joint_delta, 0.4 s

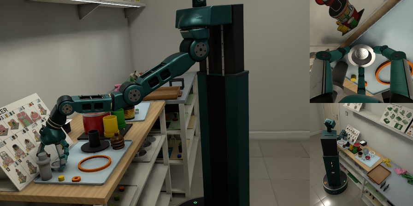R joints 21 59 38 -11 -59 -163, 675 -244 809, 0 0 -100, -82 58 0, 67, tips 0 -41 153, 37 21 152, -37 21 152. Torso joints 553. Base. Camera 1110 858 1320, -64 -72 -26, -72 68 -9

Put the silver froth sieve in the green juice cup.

R518452680513372471485t500505499i493495499m506496499 B500500500
